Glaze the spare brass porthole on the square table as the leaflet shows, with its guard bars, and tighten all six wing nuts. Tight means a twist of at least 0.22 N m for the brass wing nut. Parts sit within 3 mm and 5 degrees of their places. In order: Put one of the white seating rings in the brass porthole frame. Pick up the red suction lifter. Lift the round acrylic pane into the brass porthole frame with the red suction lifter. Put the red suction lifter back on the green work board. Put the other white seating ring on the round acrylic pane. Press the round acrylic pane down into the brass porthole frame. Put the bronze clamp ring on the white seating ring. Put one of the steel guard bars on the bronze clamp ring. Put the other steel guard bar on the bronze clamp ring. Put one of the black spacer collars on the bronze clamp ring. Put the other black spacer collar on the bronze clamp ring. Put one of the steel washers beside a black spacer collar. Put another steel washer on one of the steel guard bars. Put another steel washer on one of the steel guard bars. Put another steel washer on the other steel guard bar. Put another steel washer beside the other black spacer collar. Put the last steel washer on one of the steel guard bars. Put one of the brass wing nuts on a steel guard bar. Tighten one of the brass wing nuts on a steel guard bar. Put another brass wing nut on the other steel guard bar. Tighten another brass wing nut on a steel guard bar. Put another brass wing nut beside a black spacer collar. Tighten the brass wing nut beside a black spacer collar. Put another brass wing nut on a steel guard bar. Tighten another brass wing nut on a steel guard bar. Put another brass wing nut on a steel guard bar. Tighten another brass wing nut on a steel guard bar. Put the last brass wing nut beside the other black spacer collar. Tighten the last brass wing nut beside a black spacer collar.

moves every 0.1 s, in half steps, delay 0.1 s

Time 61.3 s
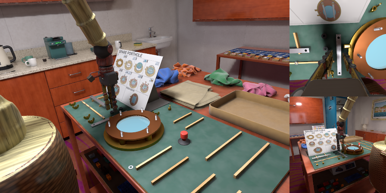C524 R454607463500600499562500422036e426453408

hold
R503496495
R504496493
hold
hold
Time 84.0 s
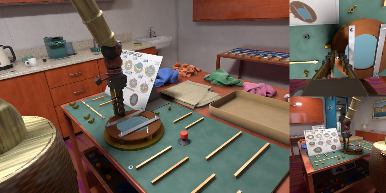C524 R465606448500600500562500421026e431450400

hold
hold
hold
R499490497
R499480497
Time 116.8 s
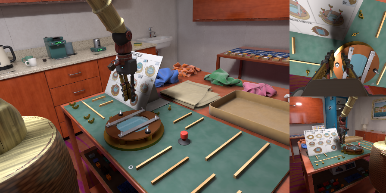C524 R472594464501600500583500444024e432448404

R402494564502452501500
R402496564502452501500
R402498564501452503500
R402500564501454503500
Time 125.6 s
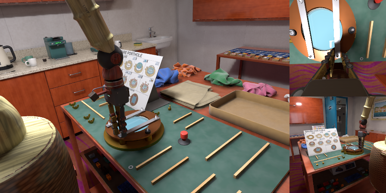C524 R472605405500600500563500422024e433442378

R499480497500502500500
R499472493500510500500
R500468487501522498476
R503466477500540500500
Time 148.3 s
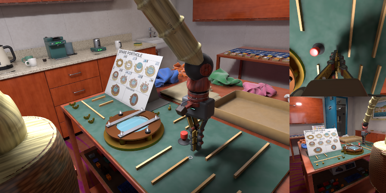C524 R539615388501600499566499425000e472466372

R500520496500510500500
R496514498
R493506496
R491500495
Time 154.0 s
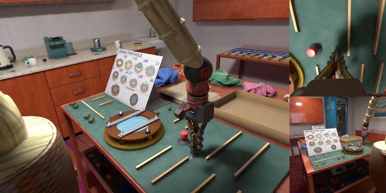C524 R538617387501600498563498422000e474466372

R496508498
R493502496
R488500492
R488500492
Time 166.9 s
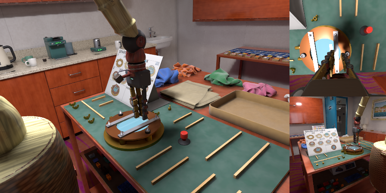C524 R490595422501600499563499422024e440442383

R442492605
R439496606
R441498607
R440500604
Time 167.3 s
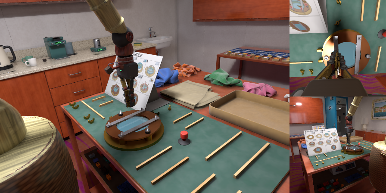C524 R476594448501600498563498422000e433444396

R442502605
R441504607502500501500
R441506607
R441508607
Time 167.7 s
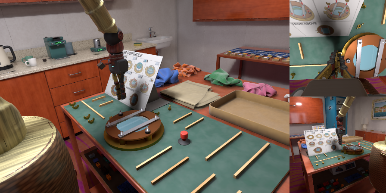C524 R464595472501600498563497422000e429449409

R441512602
R443514603
R443518603
R443522603
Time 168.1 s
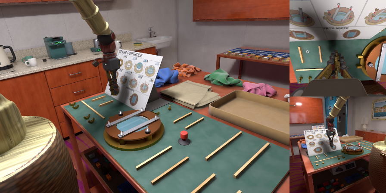C524 R451599495501600498563497422000e424458423

R444530601
R446536596
R455540583503500499500
R464538567
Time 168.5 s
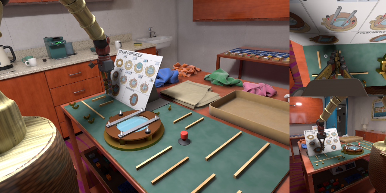C524 R440607516502600497563497422000e419471437

R475532544
R485520526
R493510510
hold
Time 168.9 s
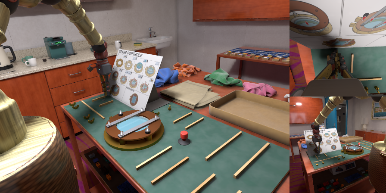C524 R436612523502600498563497422000e417478443

hold
hold
hold
hold
R501504498
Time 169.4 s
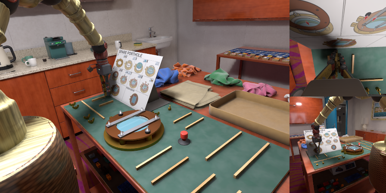C524 R436612523502600499563498422000e417478442

R501512498499502502500
R499520497
R499522497
R498518495
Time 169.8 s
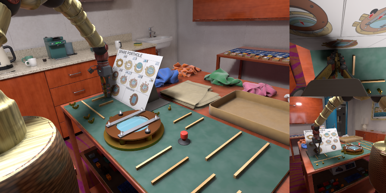C524 R436616523501600498562498422000e418481444

R498510495
R495500493
R489502490
R487502486
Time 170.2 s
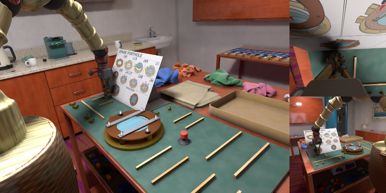C524 R436618523501600499562498422000e417481444

R484502483
R480502481
R481502481
R482502482
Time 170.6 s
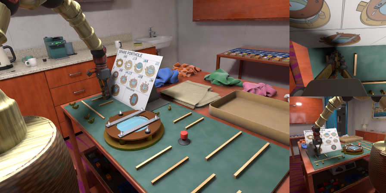C524 R433618521501600499562498422000e416480443

R482502482
R483502480
R483502480
R482502482
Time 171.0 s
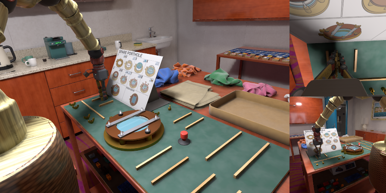C524 R430618518501600499562499422000e414477442

R482502482
R482502482
R482502482
R483502480
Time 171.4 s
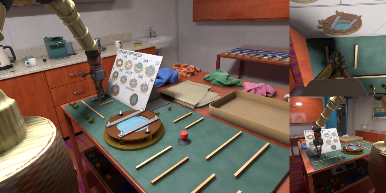C524 R427618516501600499562499422000e413476441

R483502480
R482502482
R482502482
R482502482
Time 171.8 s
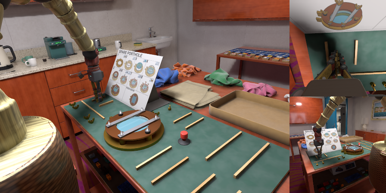C524 R424618514501600499562498422000e411475440

R482502482
R482500482
R483500480
R485500481
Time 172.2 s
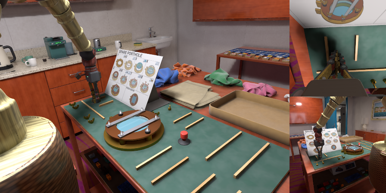C524 R420618511501600499562498422000e409473439

R484500483
R483500485
R485500486
R488500487
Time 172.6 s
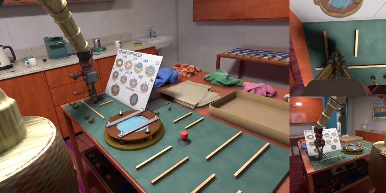C524 R418618509501600499562498422000e408472438

R494500490
hold
hold
R498500495
R502498496
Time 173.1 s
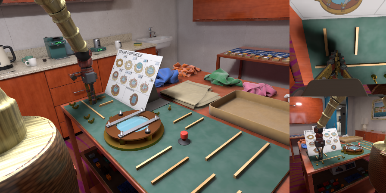C524 R417618508501600499562498422000e407471437

R503498495
R504498493
R502498492
R498498490
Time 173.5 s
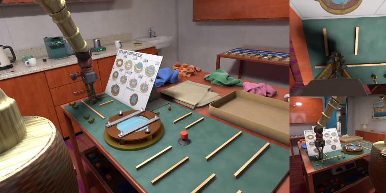C524 R417618508501600499562498422000e408471437

R497496489
R497494489
R496490491
R496488491
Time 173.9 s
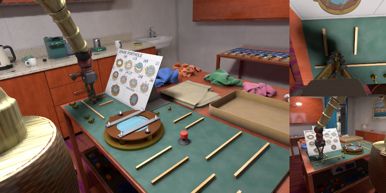C524 R417618507501600499562499422000e408470436

R494490490
R495492488
R493494487501500498500
R491496486503500495500
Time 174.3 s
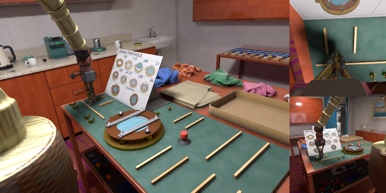C524 R416616507501600499562499422000e407469436

R489500486505500489500
R489506486509500487500
R489510486510500485500
R488510485509498487500
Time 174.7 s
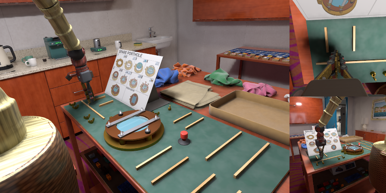C524 R415614506511599507562499421000e403466432

R489512486505498491500
R497514489
R506514496496500503500
R511510501495500506500
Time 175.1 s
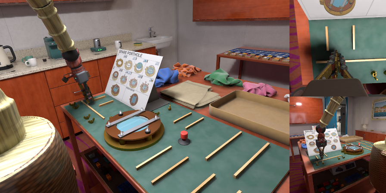C524 R414614505513599509562499422000e401465432

R513500500490500511500
R510490498486502513518
R504484497493510510500
R499480497498524504500
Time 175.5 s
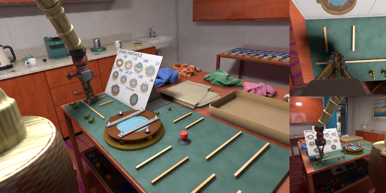C524 R416613506505600501560498420000e405466434

R495482493501548503500
R493486492501568503500
R492490489501584503500
R489492490501594503500
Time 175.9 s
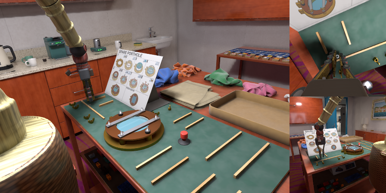C524 R415611505504600500525499403014e405465433

R489494490501598503500
R490494488503598504500
R490496488503592504500
R490496488503582504500
